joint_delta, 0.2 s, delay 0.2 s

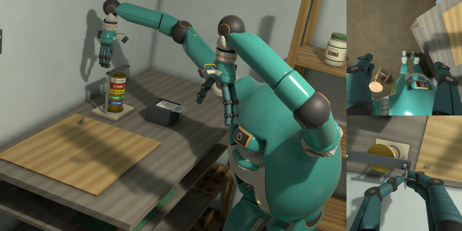R joints 64 117 -50 55 114 -97 -81, 325 -728 1038, -1 1 -100, 70 72 0, 7, tips 0 -12 145, 12 13 146, -12 11 146. L joints 140 60 -67 90 -57 115 -18, 423 121 1205, 0 0 -100, 0 -100 0, 126, tips 0 75 145, 12 -74 147, -12 -74 147. Torso joints 411. Base. Camera 1378 1222 1774, -55 -74 -39, -83 53 15

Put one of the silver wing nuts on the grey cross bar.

R542553406587549547520493t500511495i500491497m500492497 L499499499500499499499500
